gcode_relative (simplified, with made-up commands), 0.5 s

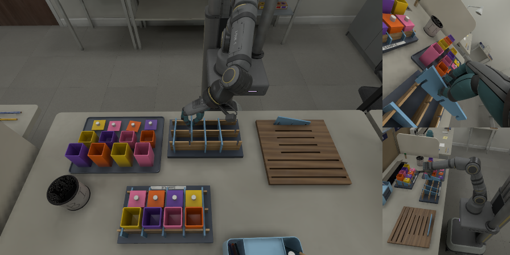R 485 -185 143, -2 -7 -100, 2 -100 7, 0, tips 12 35 104, 20 45 105, 5 45 105. Base. Camera 866 -182 694, -55 -1 -83, 0 100 -1

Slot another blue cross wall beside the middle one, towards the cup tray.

G91 G1 X0.3 Y-3.2 Z-8.9
